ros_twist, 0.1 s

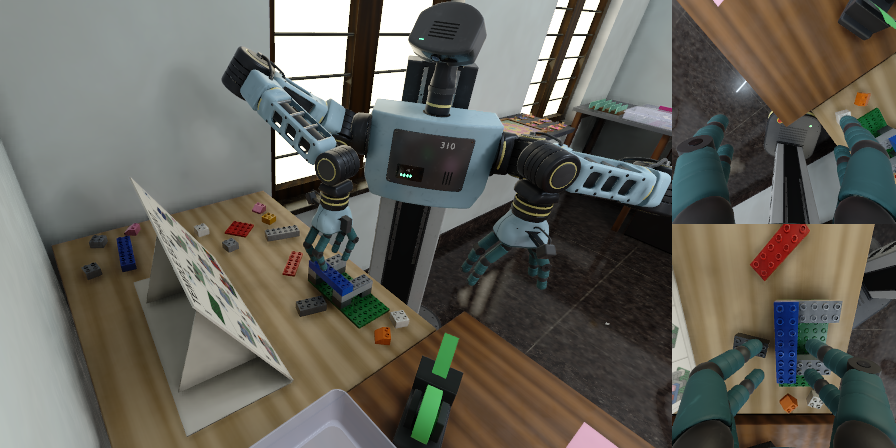R 362 -193 110, 0 0 -100, -76 65 0, 44, tips 19 -30 131, 19 30 131, -19 30 131, -19 -30 131. L 431 151 191, -1 0 -100, 19 -98 0, 112, tips 19 66 131, 19 -66 131, -19 -66 131, -19 66 131. Base. Camera 1041 -92 624, -84 -12 -53, -18 98 8

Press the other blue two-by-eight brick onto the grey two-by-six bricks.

right_twist: {linear: {x: -0.024, y: -0.128, z: 0.233}, angular: {x: 0.01, y: -0.04, z: -0.13}}
right_gripper: {position: 0.044}
right_thumb: {thumb_x: 0.000, thumb_y: 0.000, thumb_z: 0.000}
right_index: {index_x: 0.000, index_y: 0.000, index_z: 0.000}
right_middle: {middle_x: 0.000, middle_y: 0.000, middle_z: 0.000}
right_ring: {ring_x: 0.000, ring_y: 0.000, ring_z: 0.000}
left_twist: {linear: {x: 0.000, y: 0.000, z: 0.000}, angular: {x: 0.00, y: 0.00, z: 0.00}}
left_gripper: {position: 0.112}
left_thumb: {thumb_x: 0.000, thumb_y: 0.000, thumb_z: 0.000}
left_index: {index_x: 0.000, index_y: 0.000, index_z: 0.000}
left_middle: {middle_x: 0.000, middle_y: 0.000, middle_z: 0.000}
left_ring: {ring_x: 0.000, ring_y: 0.000, ring_z: 0.000}
cmd_vel: {linear: {x: 0.000, y: 0.000}, angular: {z: 0.00}}
